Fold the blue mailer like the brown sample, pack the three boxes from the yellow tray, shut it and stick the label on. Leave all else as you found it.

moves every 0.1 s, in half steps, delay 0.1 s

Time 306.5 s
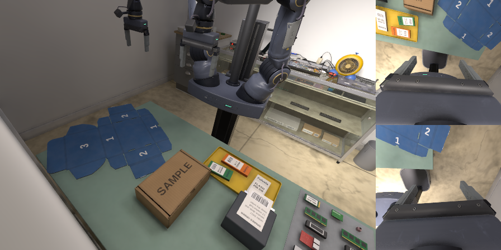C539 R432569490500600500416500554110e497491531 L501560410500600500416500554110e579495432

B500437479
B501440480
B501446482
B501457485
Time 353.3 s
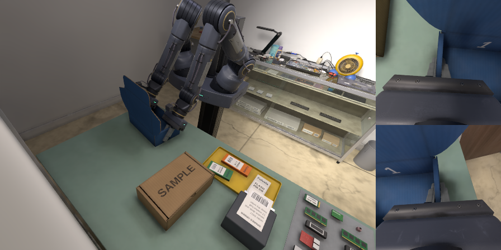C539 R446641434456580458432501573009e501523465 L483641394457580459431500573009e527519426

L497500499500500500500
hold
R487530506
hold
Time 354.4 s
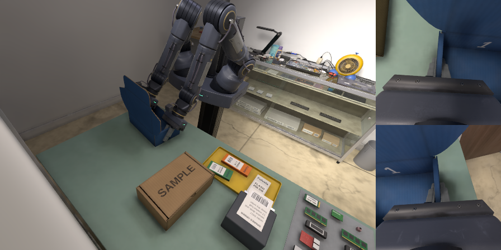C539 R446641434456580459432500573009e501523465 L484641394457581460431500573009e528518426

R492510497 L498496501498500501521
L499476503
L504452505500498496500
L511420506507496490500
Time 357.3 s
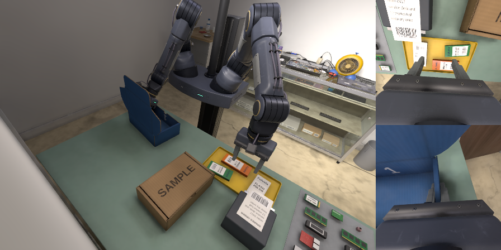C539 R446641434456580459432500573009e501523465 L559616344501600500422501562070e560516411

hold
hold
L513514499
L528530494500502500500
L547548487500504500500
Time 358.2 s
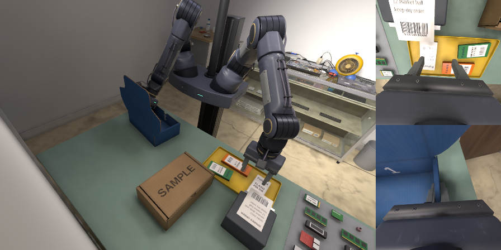C539 R446641434456580459432500573009e501523465 L575632340501600500425501566070e567527402

L532550492500502500500
L514542498e501534482
L504536500
L498522501
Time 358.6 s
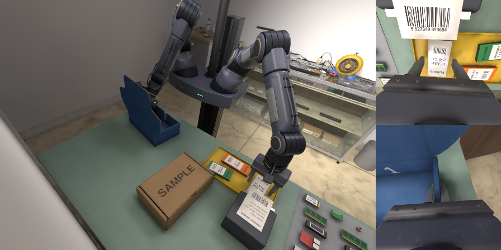C539 R446641434456580459432500573009e501523465 L579641338501600500425500566070e569534398

hold
L499498503
L499498503500500500497
hold
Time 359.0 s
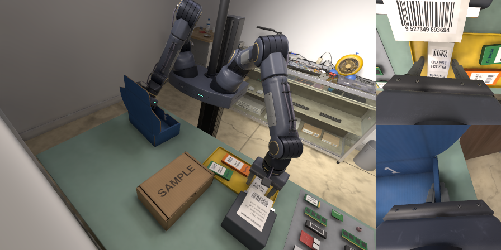C539 R446641434456580459432500573009e501523465 L579643338501600500425500566070e569535398

hold
L499498503500500500497
hold
L499498503500500500497
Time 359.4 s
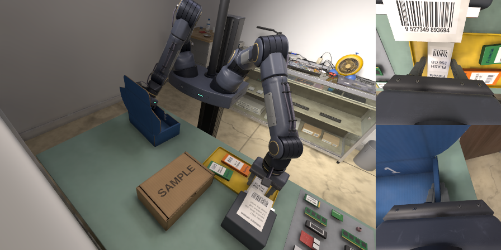C539 R446641434456580459432500573009e501523465 L579643338501600500425500567064e569535398

hold
L499498503497500499497
hold
L498496501500500500497
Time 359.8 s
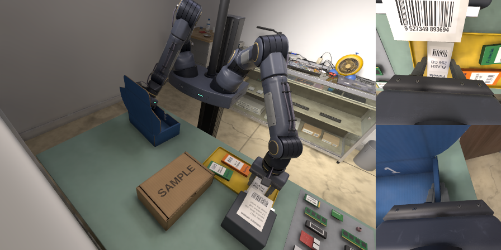C539 R446641434456580459432500573009e501523465 L579643338501600499425501567058e568534398

L500498500
L501498502500500500497
L499498503
hold
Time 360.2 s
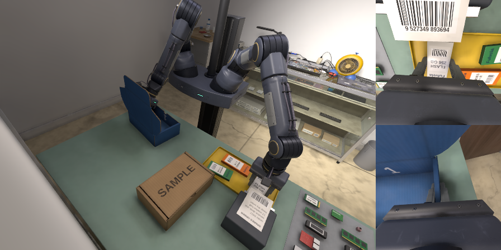C539 R446641434456580459432500573009e501523465 L579643338501600500425501567055e569534398

hold
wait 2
Le520498500
Le535496500
Le539498500
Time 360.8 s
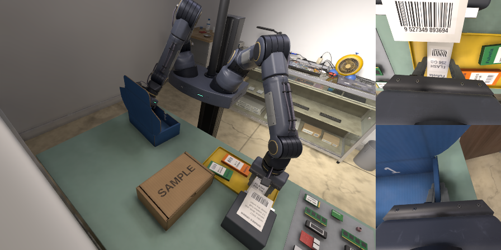C539 R446641434456580459432500573009e501523465 L579643338501600500425501567055e572534398

L501492502e534496502
L499470503e528484509
L499442503
L496412502
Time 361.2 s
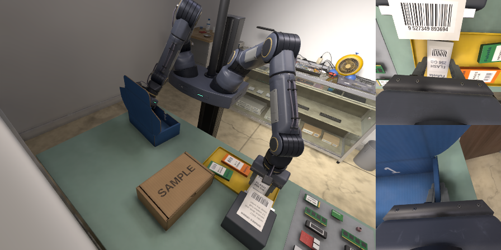C539 R446641434456580459432500573009e501523465 L579638338501600500425501567055e578530400

L490400507
L464414523
L437442540500502500500
L414470552
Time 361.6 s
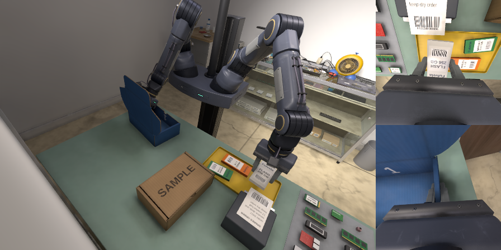C539 R446641434456580459432500573009e501523465 L573621342501600499426501567055e576519408

L407488557
L405498561500502500500
L406500560
L402498560500502500500
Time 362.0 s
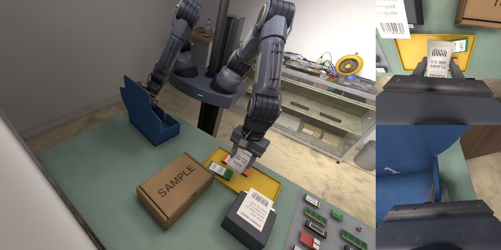C539 R446641434456580459432500573009e501523465 L553620354501600499427501568055e568512414

L402498560500502500500
L402498560502504499500
L406500558
L405500561501502502500
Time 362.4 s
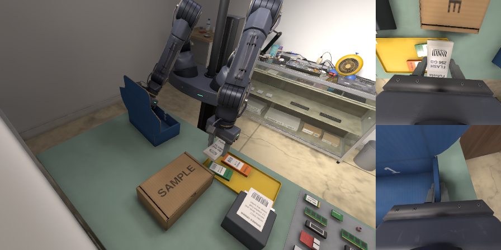C539 R446641434456580459432500573009e502523465 L533620366502600500428501569055e559509418

L405500563501502502500
L407502562
L404506563500502500500
L408506564
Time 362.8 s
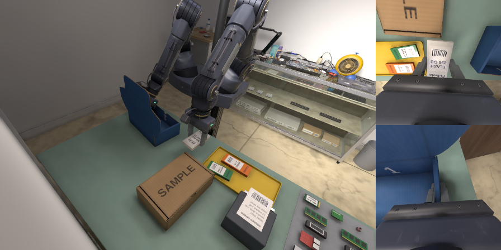C539 R446641434456580459432500573009e502523465 L513621379501600500429501570055e548508423

L411508565
L412508566500502500500
L410508572
L415508574501502502500
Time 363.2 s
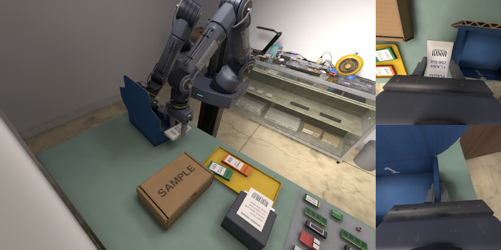C539 R446641434456580459432500573009e502523465 L495623392501600500429501571055e537510429

L416508577501504502500
L420510576
L422518575500504500500e440518542
L438542561e440530532
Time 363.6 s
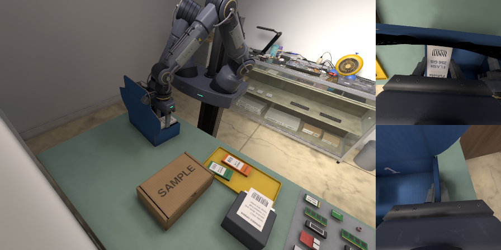C539 R446641434456580459432500573009e502523465 L478625408501600500431501572055e526512436

L453564547e445542514
L470576531e455548494
L482570519e465544490
L493554510e476534491
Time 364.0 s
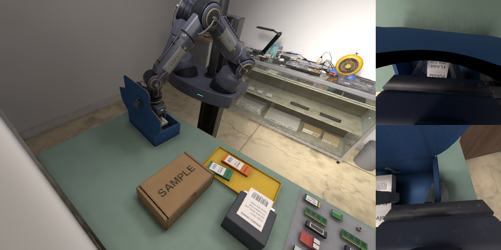C539 R446641434456580459432500573009e502522465 L471639415501600500431501573055e516521437

L500538504498500501514e486524493
L500518500e494514496
hold
hold
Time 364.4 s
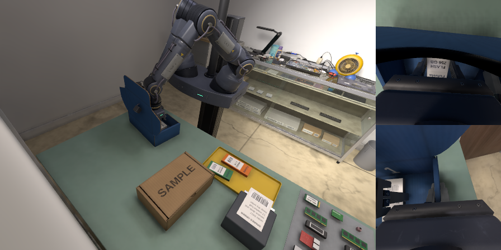C539 R446641434456580459432500573009e501523465 L470644415501600499431501573063e514524437

hold
L499504503
L501498502
L502474499
L506442495
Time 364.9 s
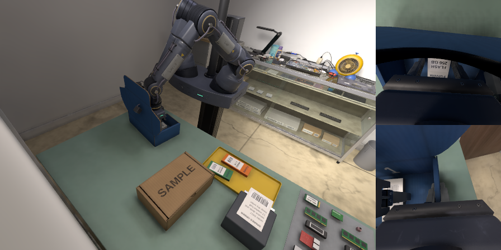C539 R446641434456580459432500573009e502523465 L471641415501600500431501573069e515523436

L512408488
L521400479500504500497
L542420457500522500500
L563454434501538497500
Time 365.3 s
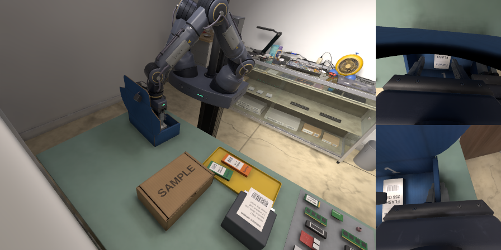C539 R446641434456580459432500573009e501523465 L475625410500600499436501577066e526512436

L576480422501546497497
L580492415502550499500
L583496416500550500497
L584498418500552500500
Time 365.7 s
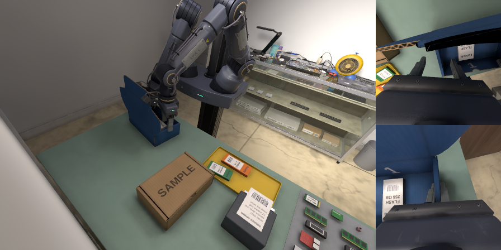C539 R446641434456580459432500573009e502523465 L492622393501600500466500594060e539511425

L589496429500550500500
L597496438500548500500
L600496455500544500500
L608496462499542498500
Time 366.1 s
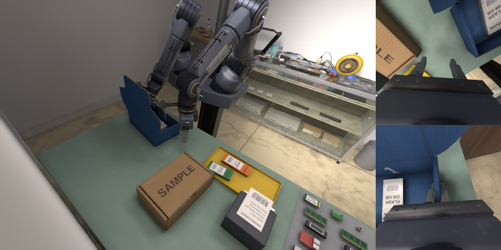C539 R446641434456580459432500573009e501523465 L514621379500600500503500600060e555510418

L613494469499540498500
L612494471500540500500
L610496472502540499500
L612496471501542497500
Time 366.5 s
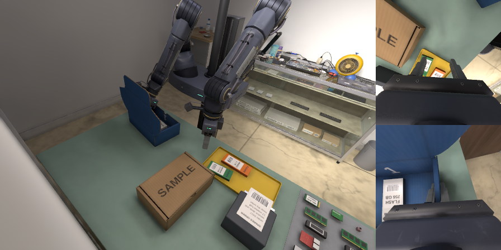C539 R446641434456580459432500573009e501523465 L535621373500600500528500596060e571509417

L610494472499542498500
L608498471500540500500
L601518472500536500500
L582540478500530500500
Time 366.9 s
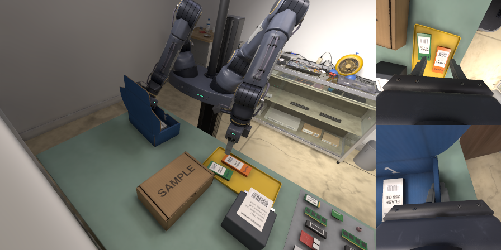C539 R446641434456580459432500573009e501523465 L557621366501600500554500584060e583509417

L548556489500518500500
L516556497
L501536502
hold
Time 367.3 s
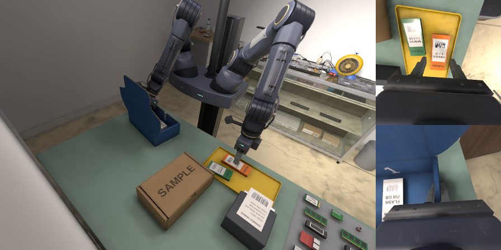C539 R446641434456580459432500573009e501523465 L564632365500600500560500580060e585515412

hold
hold
L497516503500500500497
L497532503
L500540504
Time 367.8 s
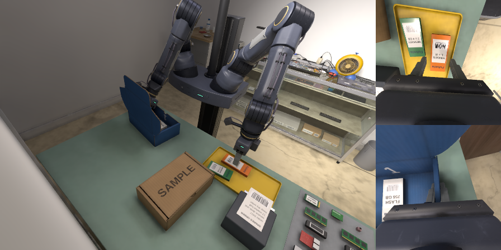C539 R446641434456580459432500573009e501523465 L563634365501600500560500580060e585517410

L499536503
L499532503
L501528502
L501516502
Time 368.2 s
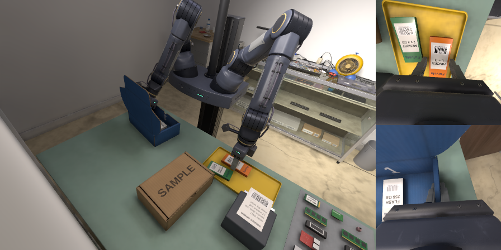C539 R446641434456580459432500573009e501523465 L563642365500600500560500580057e584521407

hold
hold
L499498503499500498497
hold
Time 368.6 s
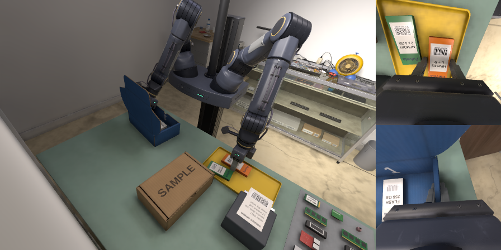C539 R446641434456580459432500573009e501523465 L563643365501600500560500580057e583521406

hold
hold
L499498503500500500497
hold
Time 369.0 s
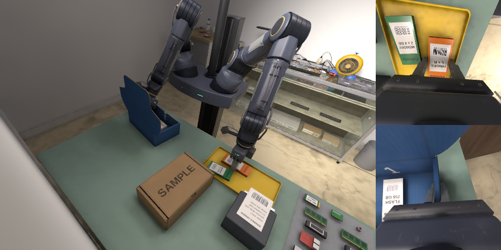C539 R446641434456580459432500573009e501523465 L563643365501600500560500580052e583521406

L498498501500500500497
hold
hold
hold
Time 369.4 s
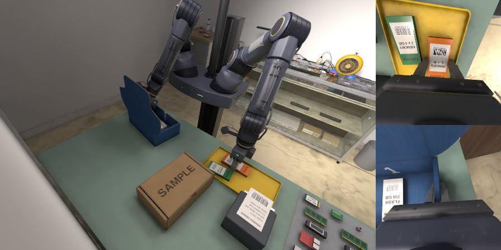C539 R446641434456580459432500573009e501523465 L563643365501600500560499580051e583521406

L499472503
L495444504500496500500
L468428508498484501500
L439434515500470500500
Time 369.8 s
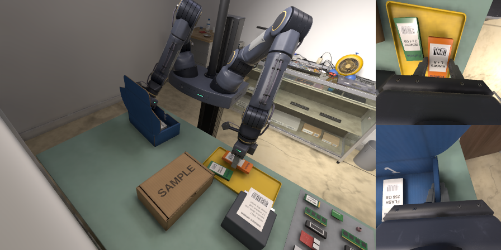C539 R446641434456580459432500573009e501523465 L561635366501600499557500582051e583516411

L412444520500458500500
L402460520500450500500
L398470522500448500500
L394472524500446500500
